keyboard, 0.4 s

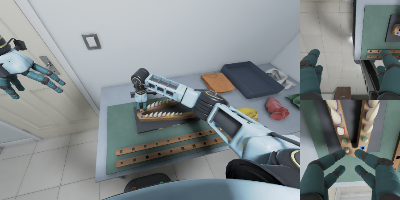R -55 564 392, -6 100 -2, 15 -1 -99, 16, tips 19 -16 131, 19 16 131, -19 18 131, -19 -18 131. L -380 282 267, 0 100 0, 98 0 21, 112, tips 19 66 131, 19 -66 131, -19 -66 131, -19 66 131. Base. Head -12 52. Camera 712, 0 79 61, 100 0 0

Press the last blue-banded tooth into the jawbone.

R> d113 r8 s22 q1 middle 0 -2 0 ring 0 1 0
